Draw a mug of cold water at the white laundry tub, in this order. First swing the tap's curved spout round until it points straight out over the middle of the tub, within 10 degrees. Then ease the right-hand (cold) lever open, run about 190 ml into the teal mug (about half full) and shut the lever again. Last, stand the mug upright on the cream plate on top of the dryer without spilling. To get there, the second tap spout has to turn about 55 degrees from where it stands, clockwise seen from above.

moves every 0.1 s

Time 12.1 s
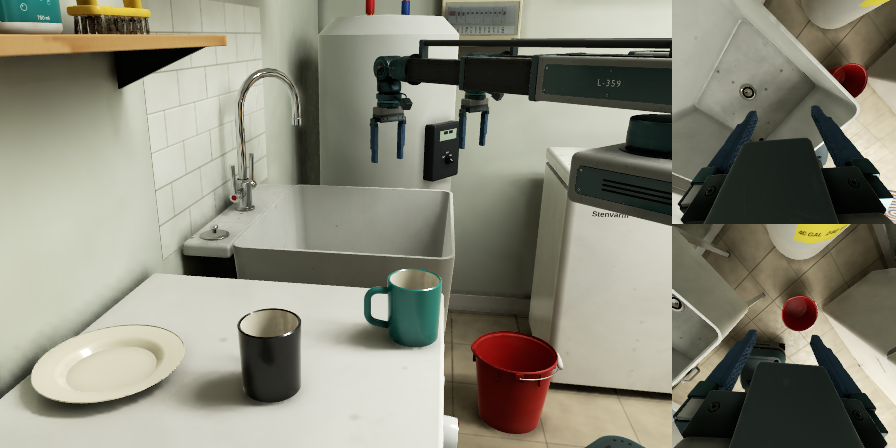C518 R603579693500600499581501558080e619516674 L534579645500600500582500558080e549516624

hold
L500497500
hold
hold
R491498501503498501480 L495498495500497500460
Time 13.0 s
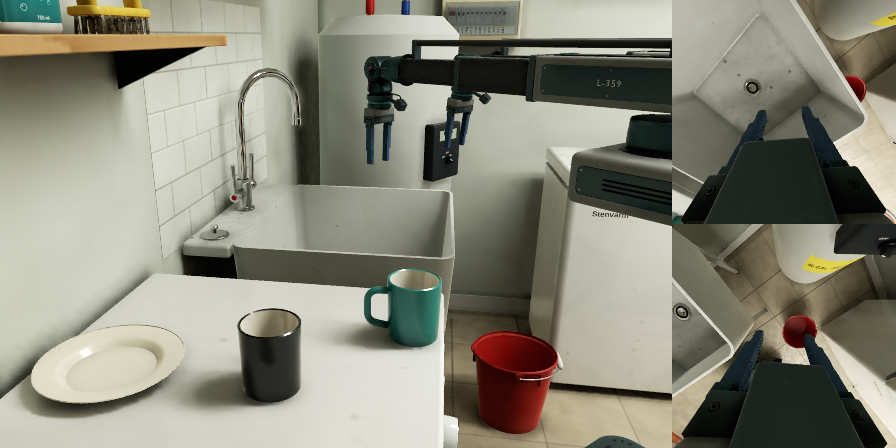C518 R586578695490599511574500567060e611516670 L525579638499600501570500572045e544516619

R448492499510490510500 L476498477500483501500
R447491497510490510500 L476498476500482501500
R447490495510490510500 L476498475501482501500
R448489492509490510500 L476498474501483501500
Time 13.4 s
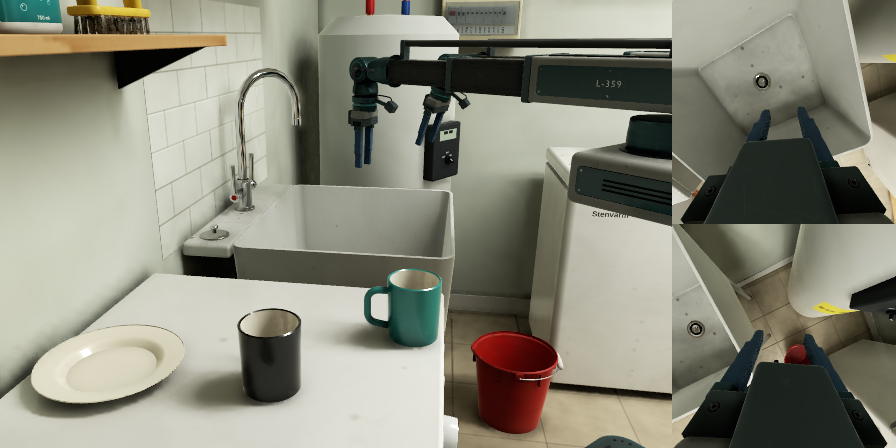C518 R563575693474594522563500578060e599516662 L515579627498600502548500588040e535516609

R449487489508491510500 L476498474500483501500
R449486487507491510500 L477497473500483501500
R450485485507491510500 L478497472500483501500
R451484482507491511500 L479498471500482502500
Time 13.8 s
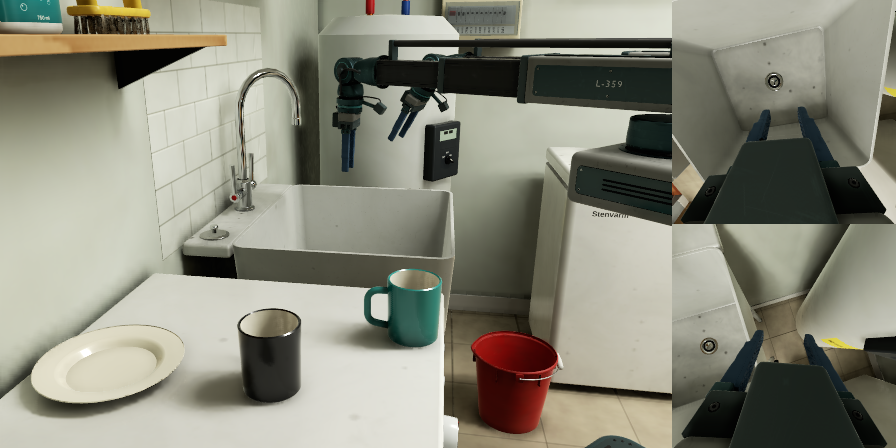C518 R540570687457586527552500585060e588516655 L504579615496600501523500597040e527516599

R453484481506491511500 L480498471500482502500
R454483479506491511500 L480498471500483501500
R454481477505491511500 L481497470500483501500
R456481475505491511500 L482497469500483501500
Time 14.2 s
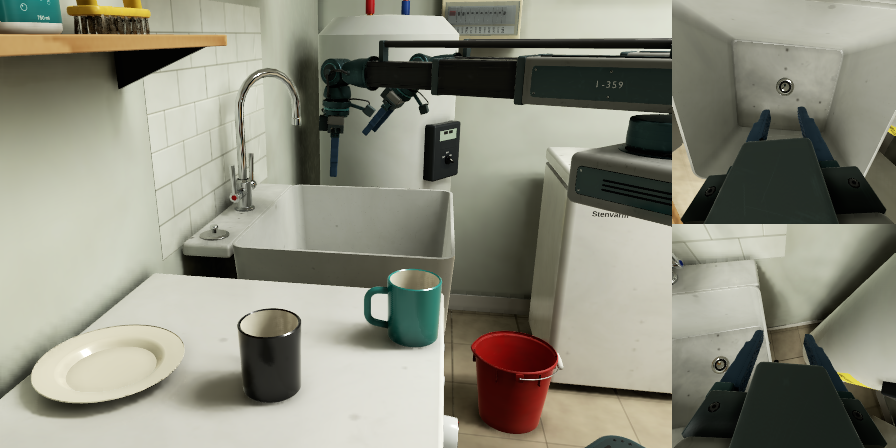C518 R522565679442577527541500591060e579516647 L496579604494600500500500600040e521516589

R457480473505491511500 L483498469500483502500
R459480471504492511500 L483498469500483502500
R460479470503492511500 L484498468500483501500
R462478468503492511500 L485497467499482501500
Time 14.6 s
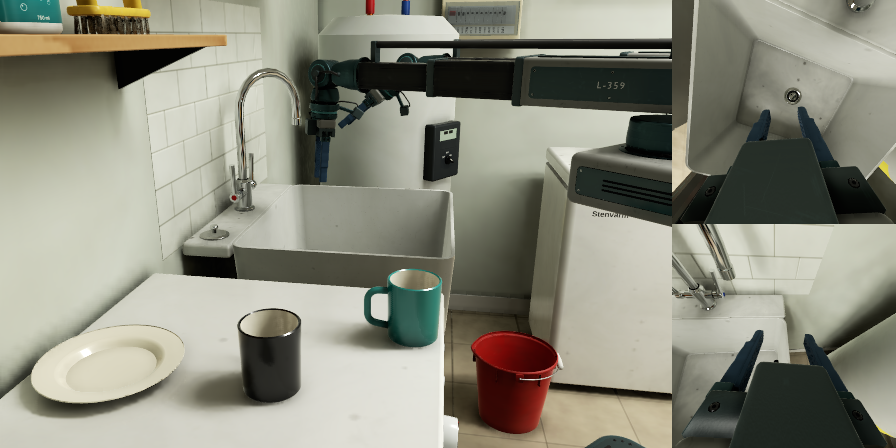C518 R501556664425563522528500596060e570516638 L488579588493600498470500595040e515516577

R463478467503492511500 L486497467499482501500
R467479468503492510500 L488497469500484501500
R473481472502493509500 L490497471500486501500
R481484478501495507500 L493497478499489501500
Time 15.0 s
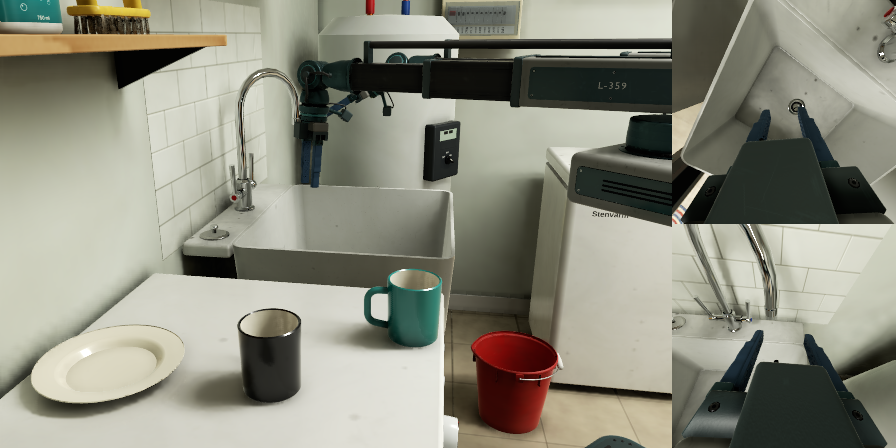C518 R488549652416552516519500598060e563516630 L483579576492600496450500587040e511516567

R488488485501496505500 L496497485499492501500
R495493492 L499498492
hold
hold
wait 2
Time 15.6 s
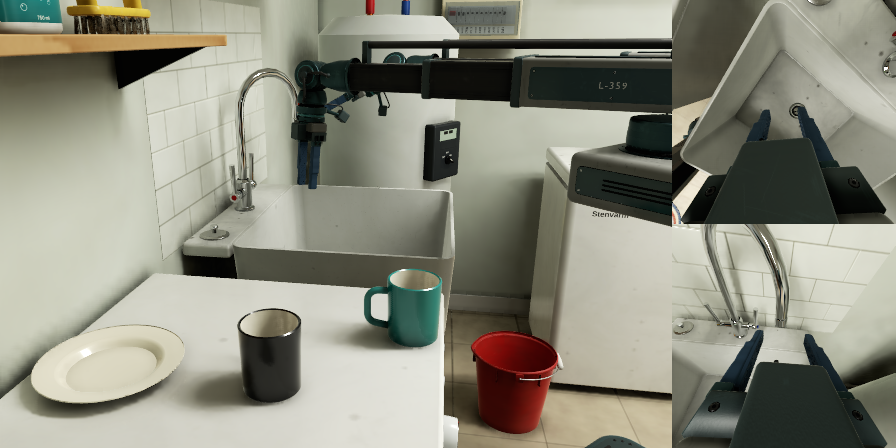C518 R485547648413548513515500599060e562516628 L482579572492600495444500583040e510516564

R492497500500500501500 L499498493500496500500
R483496500500500501488 L496498485500492501500
R476497500 L494498476499488501500
R474497502500500501480 L494498470499485501500
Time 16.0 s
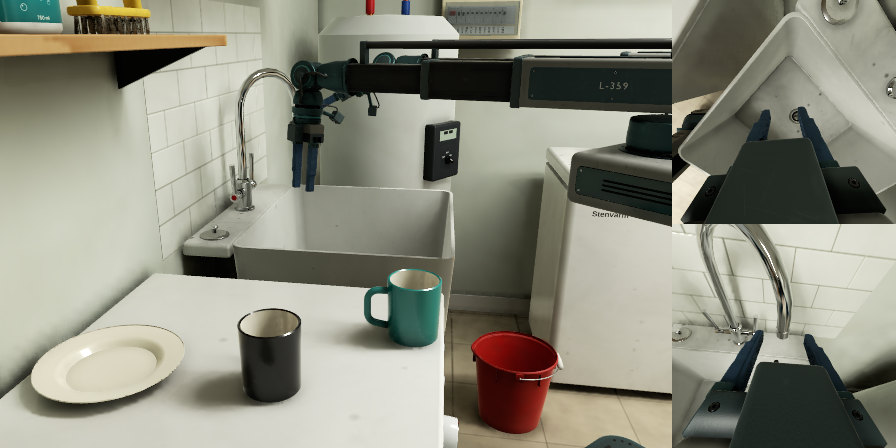C518 R478546648413548513515500599060e555516628 L480579566492599493436500576040e508516559

R477497503 L493497466499483501500
R484497502500500500460 L493497464499483501500
R493497501500500500465 L494497462499482501500
L496497463499481501500
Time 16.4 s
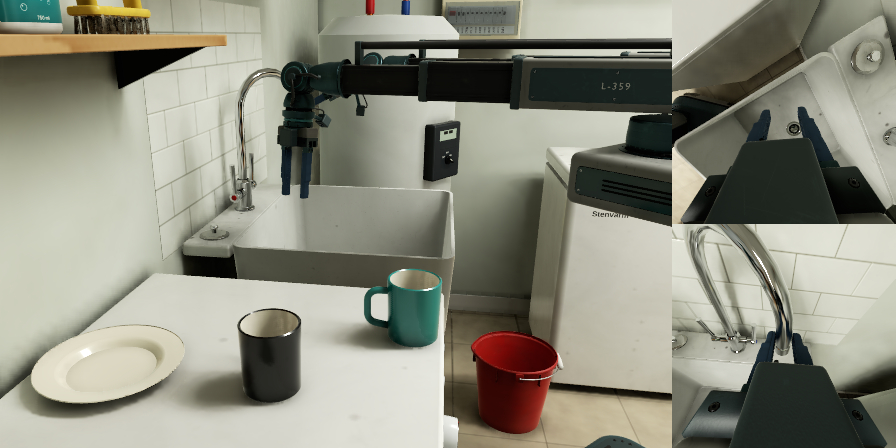C518 R470546649413548513515500599024e547516629 L476579550493599490418500557040e505516548

R505497497 L497497464499481501500
R509497493501499500500 L498497464499482501500
R513497488501498500500 L500497463499482500500
R515497484500498500492 L501497463499482500500
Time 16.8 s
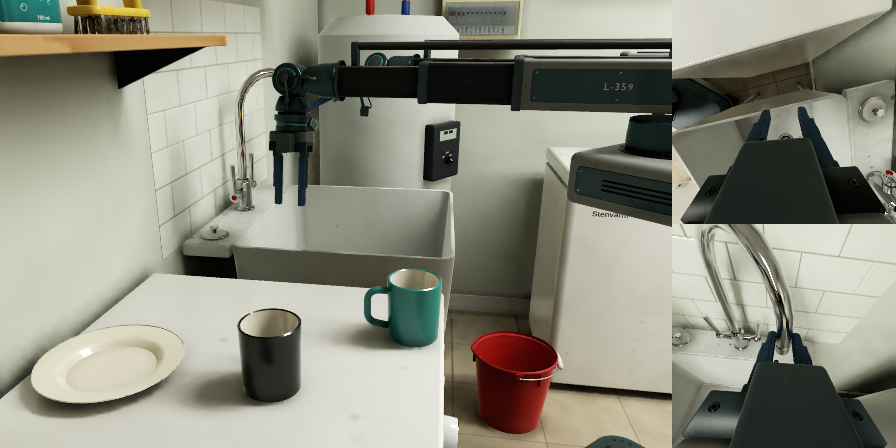C518 R473546645413547512514500599023e550516627 L475579532497599487404500528040e503516535

R517497479500497500500 L501497464498482501500
R518497475501496500500 L502497464498482501500
R516497473501496500500 L504497465499482500500
R514497472500496500500 L505497464499482500500
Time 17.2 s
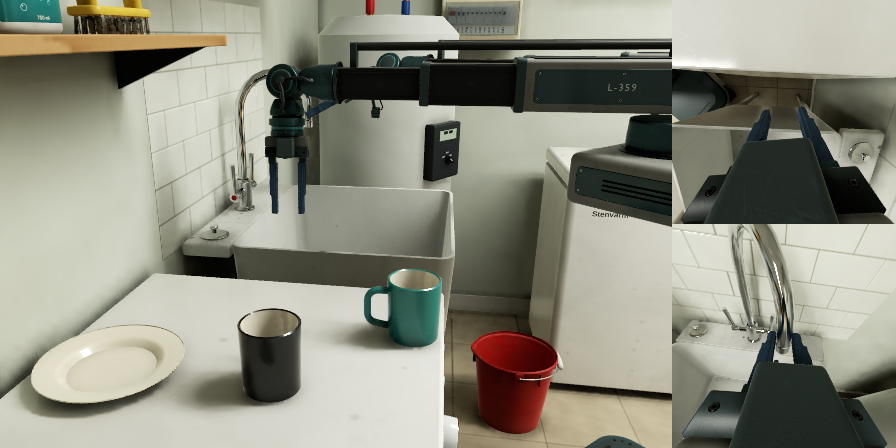C518 R480546635412547509510500599023e557516620 L476578517500599485400500500040e502516523

R512498470500496500500 L506497465499482500500
R510498469500496500500 L507497466499482500500
R507498469500496500500 L508497467498482500500
R506498469501496500500 L508497467498482500500
